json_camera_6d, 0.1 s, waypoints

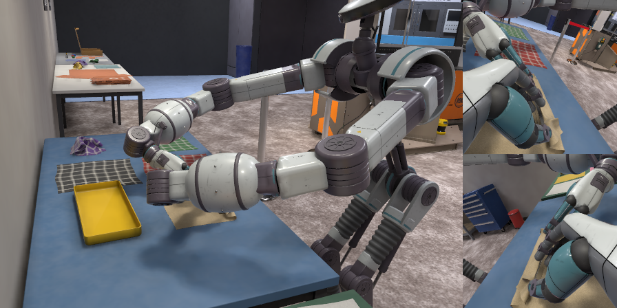R -109 93 1337, 71 54 46, 37 27 -89, 36, tips 21 29 153, 30 86 154, 6 86 154. L -51 140 1212, 69 51 52, 36 37 -85, 36, tips 21 -30 154, 30 -86 155, 6 -87 155. Base. Camera 1433, 4 -94 -33
{"right": {"position": [-0.109, 0.093, 1.337], "rotation": [0.604, -0.797, 0.009, 0.369, 0.269, -0.890], "gripper": 0.036, "thumb": [0.021, 0.029, 0.153], "index": [0.030, 0.086, 0.154], "middle": [0.006, 0.086, 0.154]}, "left": {"position": [-0.051, 0.140, 1.212], "rotation": [0.629, -0.774, -0.067, 0.364, 0.371, -0.854], "gripper": 0.036, "thumb": [0.021, -0.030, 0.154], "index": [0.030, -0.086, 0.155], "middle": [0.006, -0.087, 0.155]}, "base": [0.000, 0.000, 0.000]}

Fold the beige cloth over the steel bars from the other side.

{"right": {"position": [-0.125, 0.084, 1.333], "rotation": [0.653, -0.756, 0.040, 0.366, 0.269, -0.891], "gripper": 0.037, "thumb": [0.021, 0.029, 0.153], "index": [0.030, 0.086, 0.154], "middle": [0.006, 0.086, 0.154]}, "left": {"position": [-0.063, 0.134, 1.198], "rotation": [0.678, -0.735, -0.031, 0.365, 0.372, -0.854], "gripper": 0.037, "thumb": [0.021, -0.030, 0.154], "index": [0.030, -0.086, 0.155], "middle": [0.005, -0.087, 0.155]}, "base": [0.000, 0.000, 0.000]}
